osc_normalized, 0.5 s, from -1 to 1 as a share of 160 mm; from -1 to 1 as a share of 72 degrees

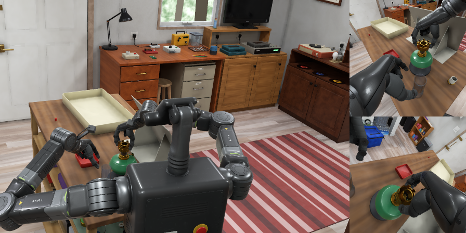R 554 37 185, 0 0 -100, 77 63 0, 50, tips 15 14 124, 24 79 126, 6 80 125, -10 43 56, -22 42 51. L 437 174 190, -9 -53 -84, -98 17 0, 38, tips 15 -10 124, 15 -83 126, 6 -44 74, -10 -41 66, -22 -39 60. Base. Camera -918 390 1049, 84 -33 -42, -32 -94 10

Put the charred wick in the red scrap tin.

[0.027, -0.116, 0.383, 0.111, 0.019, -0.183, 0.26, -0.005, -0.026, 0.006, 0.005, 0.013, 0.000, -0.003, 0.007, 0.006, 0.000, 0.000, 0.000, 0.000, 0.000, 0.000, 0.233, -0.227, 0.141, -0.013, 0.001, 0.163, 0.42, 0.001, -0.046, 0.000, 0.001, 0.049, 0.000, 0.000, 0.000, 0.000, 0.000, 0.000, 0.000, 0.000, 0.000, 0.000, 0.000, 0.000, 0.000]
